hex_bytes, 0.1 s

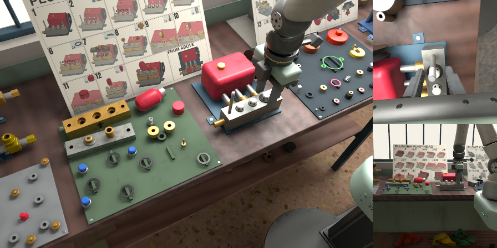R 206 561 508, 1 100 0, 45 0 -90, 39. Camera 621, 1 80 60, 100 -1 0

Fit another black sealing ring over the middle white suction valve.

7D1816781800801839A4E
